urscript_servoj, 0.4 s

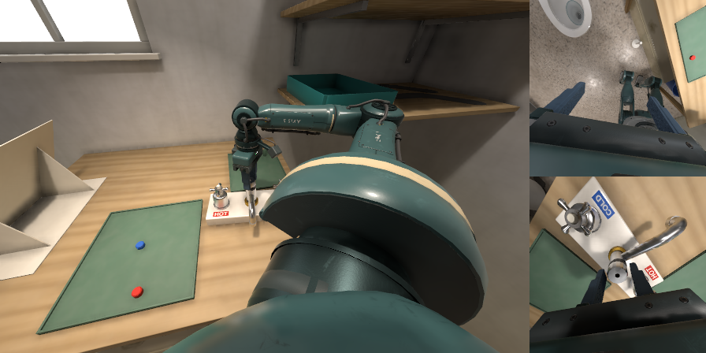R joints 69 95 -66 120 -87 91 -165, 324 -429 953, 1 0 -100, -18 98 0, 42. L joints -5 125 37 118 -45 96 -136, 307 281 1163, 0 0 -100, 0 -100 0, 110. Torso joints 366. Base. Head -61 38. Camera 72 -75 1307, 39 -69 -61, -87 -49 0
servoj([1.2029, 1.6609, -1.1550, 2.0981, -1.5227, 1.5925, -2.8814]) # right
rq_move(157) # right
servoj([-0.0946, 2.1766, 0.6510, 2.0593, -0.7923, 1.6762, -2.3744]) # left
rq_move(0) # left
set_torso([0.366])
set_base([0.000, 0.000, 0.0000])
set_head([-1.0560, 0.6607])

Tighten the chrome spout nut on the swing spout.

rq_move(255) # right
